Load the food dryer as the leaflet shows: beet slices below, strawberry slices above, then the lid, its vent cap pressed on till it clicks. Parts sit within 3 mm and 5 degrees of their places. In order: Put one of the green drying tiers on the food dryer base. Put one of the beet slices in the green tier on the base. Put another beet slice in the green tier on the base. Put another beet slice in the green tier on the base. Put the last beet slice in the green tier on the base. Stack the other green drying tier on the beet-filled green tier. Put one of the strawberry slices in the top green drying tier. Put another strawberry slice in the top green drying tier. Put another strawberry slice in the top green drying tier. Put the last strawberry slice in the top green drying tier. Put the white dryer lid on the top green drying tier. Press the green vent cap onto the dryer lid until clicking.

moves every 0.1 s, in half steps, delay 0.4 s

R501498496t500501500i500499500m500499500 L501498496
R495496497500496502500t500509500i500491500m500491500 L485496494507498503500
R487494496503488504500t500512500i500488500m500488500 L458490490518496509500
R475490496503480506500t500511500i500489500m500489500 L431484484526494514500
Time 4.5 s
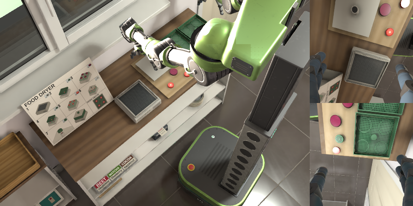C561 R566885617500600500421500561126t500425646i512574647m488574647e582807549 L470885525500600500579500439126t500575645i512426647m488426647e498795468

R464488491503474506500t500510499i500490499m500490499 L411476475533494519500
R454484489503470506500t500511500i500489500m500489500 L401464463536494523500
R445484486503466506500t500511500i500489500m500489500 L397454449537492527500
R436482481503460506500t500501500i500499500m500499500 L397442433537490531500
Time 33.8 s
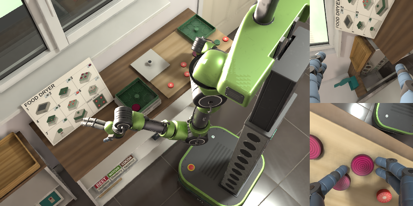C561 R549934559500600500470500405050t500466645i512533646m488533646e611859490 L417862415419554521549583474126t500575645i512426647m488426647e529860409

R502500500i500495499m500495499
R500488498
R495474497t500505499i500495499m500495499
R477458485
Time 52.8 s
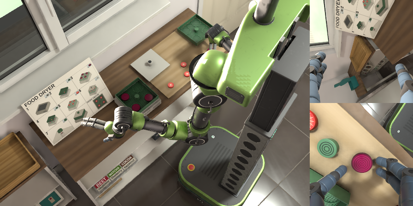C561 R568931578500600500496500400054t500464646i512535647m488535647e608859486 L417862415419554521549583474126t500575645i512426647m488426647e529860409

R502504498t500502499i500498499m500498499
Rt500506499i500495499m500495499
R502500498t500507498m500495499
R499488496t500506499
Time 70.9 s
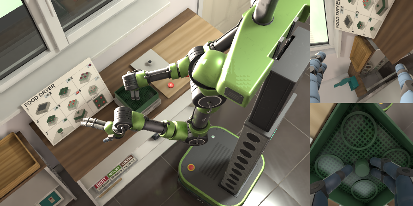C561 R457914494500600499495499400034t500474645i512525647m488525647e539836488 L417862415419554521549583474126t500575645i512426647m488426647e529860409

R610456554
R627480563500500500500
R634502566
R632524567502498500500
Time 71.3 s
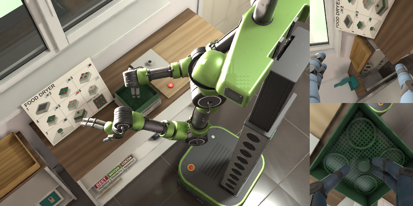C561 R459907496500600499494499400042t500470645i512529647m488529647e544840490 L417862415419554521549583474126t500575645i512426647m488426647e529860409

R627544565
R619564561
R608582554
R592596544
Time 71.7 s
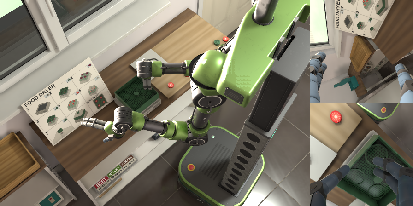C561 R476903505500600499495499400044t500469645i512530647m488530647e562851494 L417862415419554521549583474126t500575645i512426647m488426647e529860409

R572602535
R550594525
R530576514
R517550507
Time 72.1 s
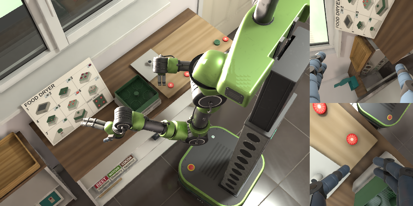C561 R495911515500600500495500400044t500469645i512530647m488530647e581858497 L417862415419554521549583474126t500575645i512426647m488426647e529860409

hold
hold
hold
hold
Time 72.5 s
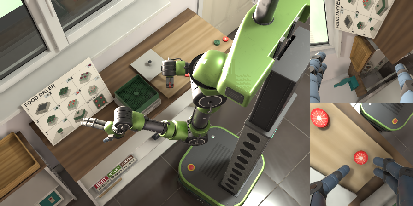C561 R504926519500600500495500400044t500469645i512530647m488530647e589859498 L417862415419554521549583474126t500575645i512426647m488426647e529860409

R502512500
R500522498
R500530498
R500528498t500504500i500495500m500495500
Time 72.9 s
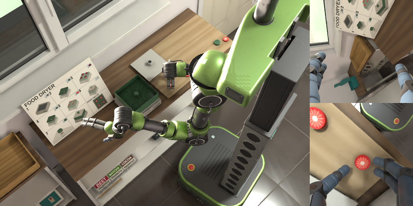C561 R505929520500600500495500400044t500469645i512530647m488530647e589859498 L417862415419554521549583474126t500575645i512426647m488426647e529860409

R502520500t500512500i500488500m500488500
R502512500t500504499i500497499m500497499
Rt500502500i500497500m500497500
Rt500501500i500498500m500498500
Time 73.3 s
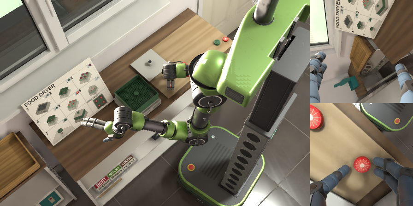C561 R505933520500600500495500400044t500469645i512530647m488530647e588859498 L417862415419554521549583474126t500575645i512426647m488426647e529860409

Rt500506499i500495499m500495499
R502500502t500507499i500494499m500494499
R502486502500498500500
R502468500
R497446496498490502500
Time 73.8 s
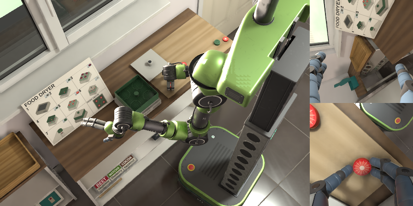C561 R505934519500600500495500400030t500476645i512523647m488523647e588859498 L417862415419554521549583474126t500575645i512426647m488426647e529860409

R493426493496480503500
R486414486494468503500
R477410479494460503500
R465414471493454505500
R456420464493450505500
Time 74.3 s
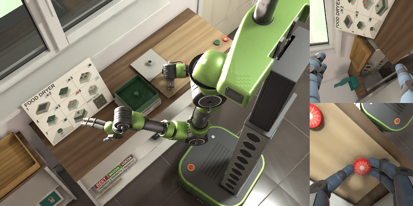C561 R504931519500600500497500400027t500478645i512521647m488521647e589859498 L417862415419554521549583474126t500575645i512426647m488426647e529860409

R449432457491448505500
R444442454491448505500
R442454452491448505500t500505498i500495499m500496499
R442460450491448505500
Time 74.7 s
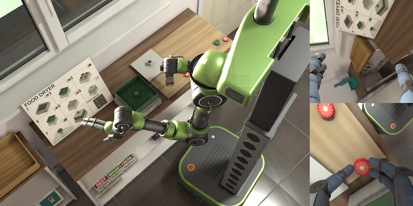C561 R501918517499600497516497401026t500478645i512521647m488521647e591859497 L417862415419554521549583474126t500575645i512426647m488426647e529860409

R439468449491450505500
R439474449491450505500
R437480447491450505500
R435484447491448505500
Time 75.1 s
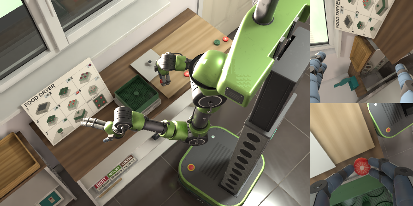C561 R493908510498600491542493410025t500478645i512521647m488521647e587859497 L417862415419554521549583474126t500575645i512426647m488426647e529860409

R433488446491448505500
R431492444491448507500
R428496440491448507500
R426500439491450507500
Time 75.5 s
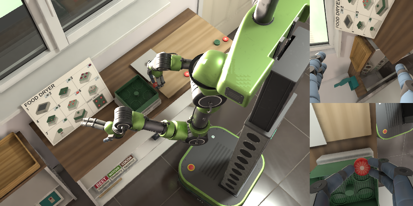C561 R483904501499599486565490425025t500479645i512520647m488521646e581858497 L417862415419554521549583474126t500575645i512426647m488426647e529860409

R423502437491450505500
R423506437491454505500
R433508444491462505500
R444508454493472505500
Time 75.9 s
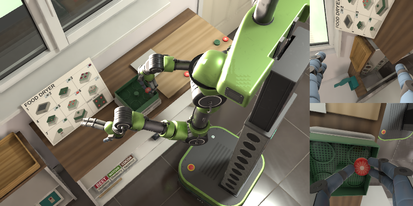C561 R472903493501598481584489446024t500479645i512520647m488521646e572855496 L417862415419554521549583474126t500575645i512426647m488426647e529860409

R465506469
R483502482498492502500
hold
hold
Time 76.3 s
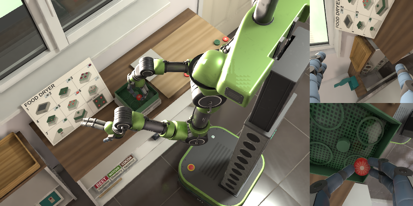C561 R460904483504597478595489470024t500479645i512520647m488521646e561851495 L417862415419554521549583474126t500575645i512426647m488426647e529860409

hold
hold
R502512502
R502528502
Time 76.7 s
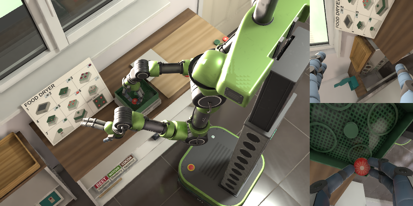C561 R456905479505597476597490477024t500479645i512520647m488520646e557848494 L417862415419554521549583474126t500575645i512426647m488426647e529860409

R502542502
R504546501
R504540499
R504528499
hold
